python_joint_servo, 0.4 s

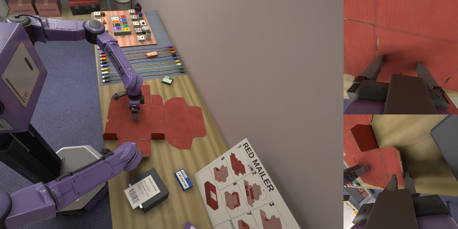R joints 102 64 59 102 -46 -62 45, 496 -235 68, 4 47 -88, -8 -88 -47, 22. L joints 82 20 80 82 -69 -91 85, 518 39 15, 0 0 -100, -9 -100 0, 94. Torso joints 787. Base. Camera 539 -612 832, 16 60 -79, 98 -15 9
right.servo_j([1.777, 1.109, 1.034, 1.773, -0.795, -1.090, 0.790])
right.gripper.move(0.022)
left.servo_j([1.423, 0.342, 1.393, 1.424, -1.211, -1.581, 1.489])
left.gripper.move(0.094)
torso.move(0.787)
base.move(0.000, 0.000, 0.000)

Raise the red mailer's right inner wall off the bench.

right.servo_j([1.774, 1.104, 1.035, 1.763, -0.789, -1.090, 0.783])
right.gripper.move(0.000)
left.servo_j([1.406, 0.336, 1.389, 1.407, -1.222, -1.566, 1.474])
